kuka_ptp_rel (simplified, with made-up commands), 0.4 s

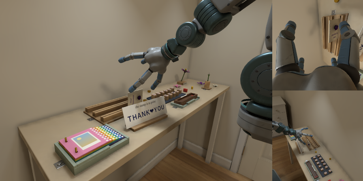R joints 7 17 -8 142 -10 -7 -137, 645 -147 987, 79 -17 -59, -19 84 -50, 160, tips 0 -94 158, 93 0 157, 0 94 157, -93 0 158. Torso joints 540. Base. Camera 330 420 1106, 48 -83 -29, -86 -51 4

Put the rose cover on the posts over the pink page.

PTP_REL {A1 3.66, A2 -2.13, A3 7.00, A4 0.46, A5 -2.08, A6 -10.59, A7 -8.09}
